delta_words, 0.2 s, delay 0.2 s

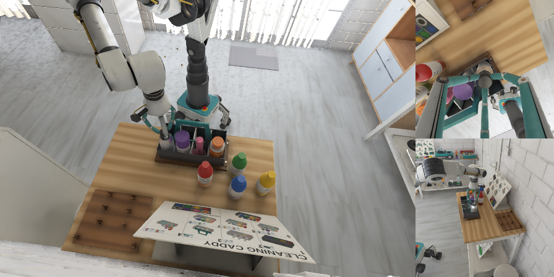R -144 620 418, -2 100 2, -38 -2 93, 30, tips 0 -20 198, 19 11 199, -19 11 199. Base. Camera 782, 3 84 54, 100 -3 0

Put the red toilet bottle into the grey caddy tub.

R right 1 down 4 close 15t500517495i472487489m527487489
